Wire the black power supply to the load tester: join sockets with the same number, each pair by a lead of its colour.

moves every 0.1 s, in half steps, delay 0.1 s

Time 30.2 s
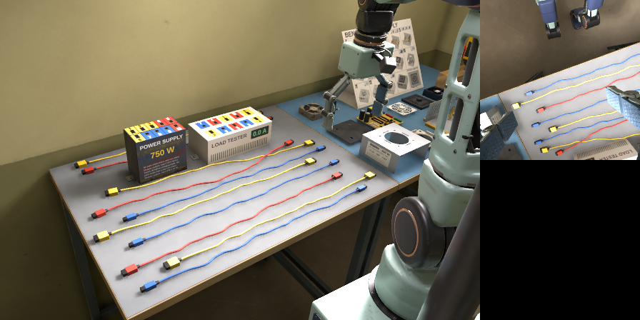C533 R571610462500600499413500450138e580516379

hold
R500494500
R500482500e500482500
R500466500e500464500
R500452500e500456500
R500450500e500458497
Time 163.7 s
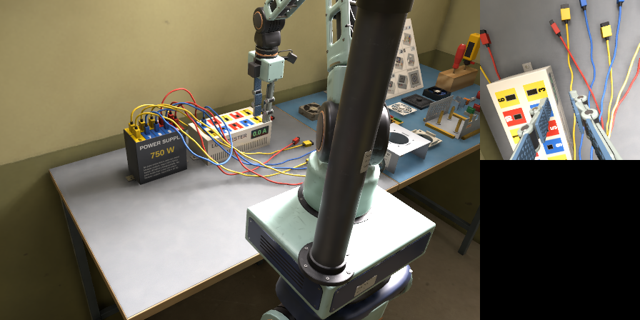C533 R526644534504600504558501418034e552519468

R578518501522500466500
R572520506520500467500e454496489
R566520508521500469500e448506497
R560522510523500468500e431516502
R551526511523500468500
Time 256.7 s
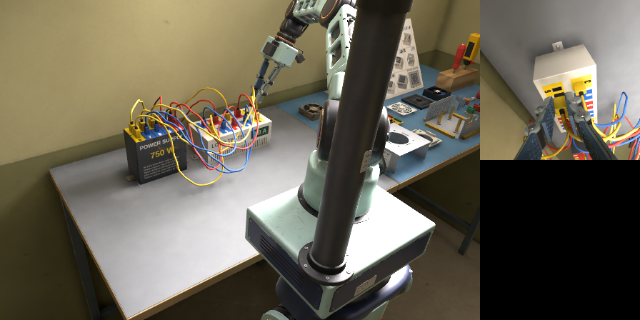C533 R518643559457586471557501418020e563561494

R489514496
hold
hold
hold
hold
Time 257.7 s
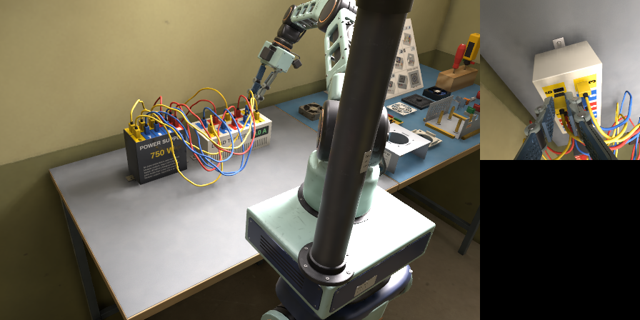C533 R517644558457586472557502418020e562561495

hold
hold
R500508500500498500500
R500512500
R500514500
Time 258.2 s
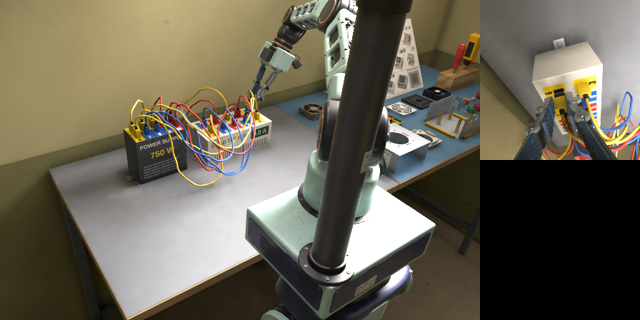C533 R517646558457586471558502418020e562562495

R500510500
R500512500
R500514500
R499518498500500497500
R499524498
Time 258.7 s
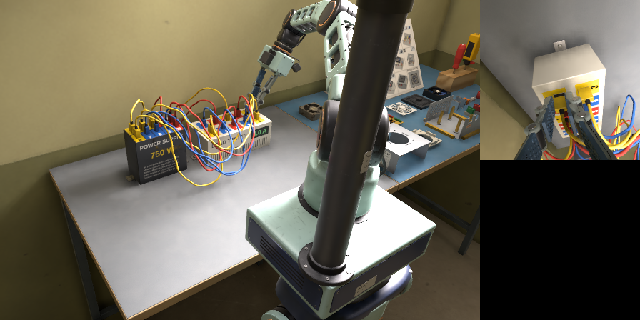C533 R517648558457585472558502418020e562563495

R499530498
R499534498500500497500
R499528498
R499526498
R500516500
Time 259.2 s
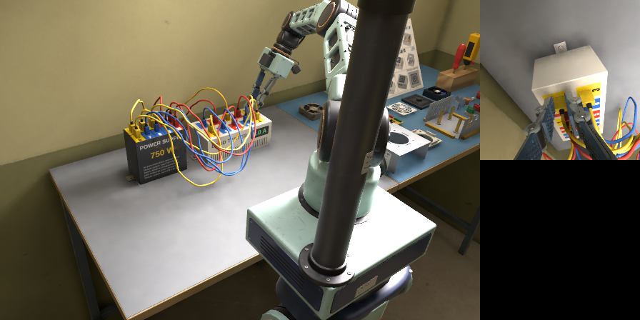C533 R517649558457586472557502418020e562564496

R500504500499500498500
R500500500
R500498500
R500496500500500500500
hold
hold
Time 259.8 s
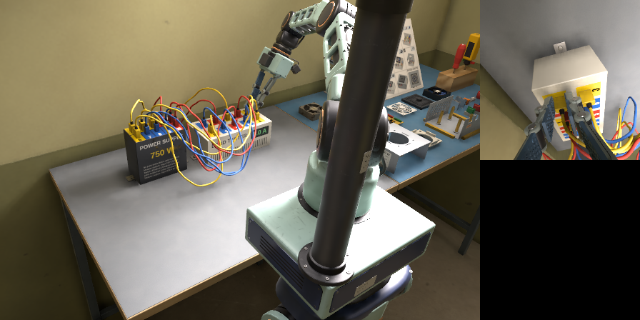C533 R517649558458586471558501418020e562564495

R500498500500500500510
R500500500500500500507
R505496504
R513490508
R520482513
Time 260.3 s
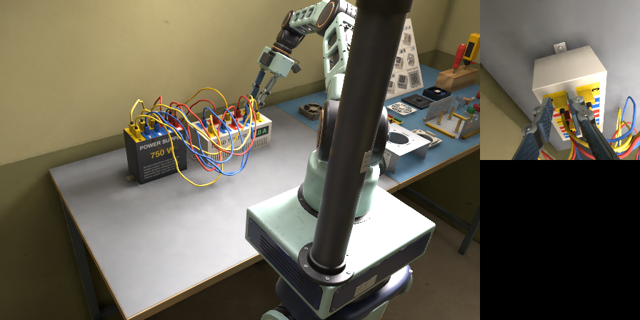C533 R518648559458586472557501418027e562564495

R525474516500500500533
R534464519
R543456520
R548446517
R550440510
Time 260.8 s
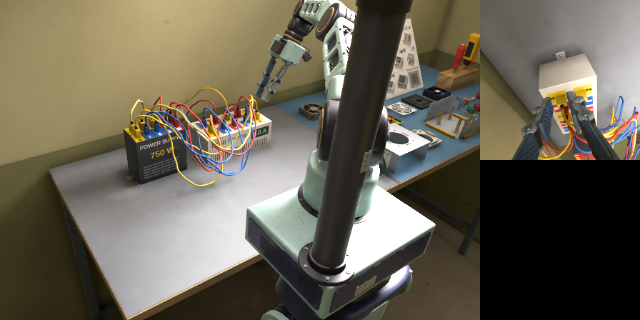C533 R527639563458586472557501418027e562567496

R553438500
R552438493
R548442487
R542446483
R537454482
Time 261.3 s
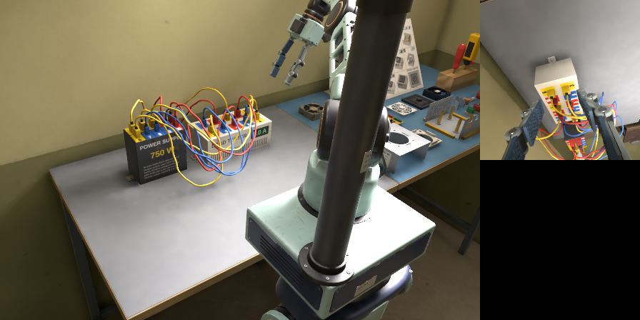C533 R541621562458586472557501418060e568561494

R530462483
R516478488
hold
R500502500
hold
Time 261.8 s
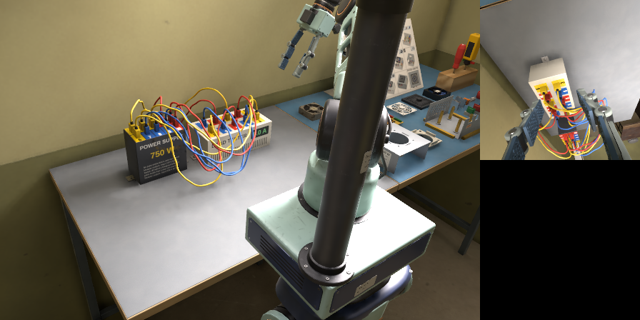C533 R545616559458586472557501418060e571556491

hold
hold
hold
hold
hold
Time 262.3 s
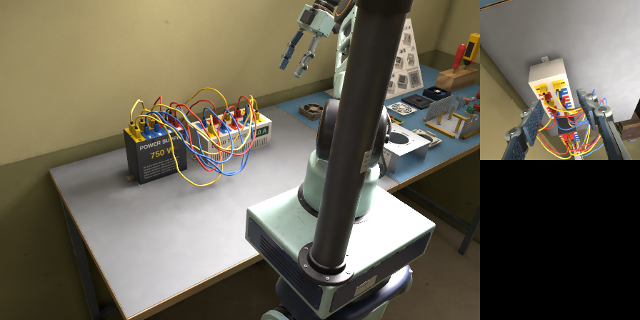C533 R545616559458586472557501418060e571556492

hold
hold
hold
hold
hold
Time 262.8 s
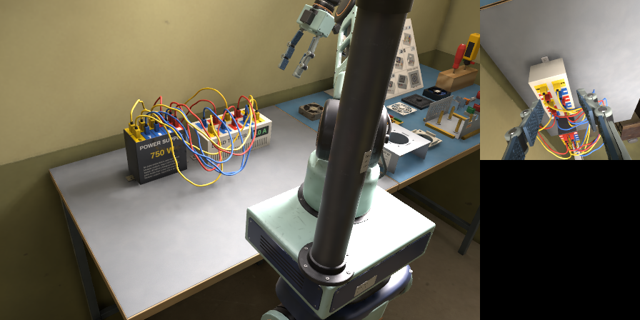C533 R545616559458586472557501418060e571556492

done
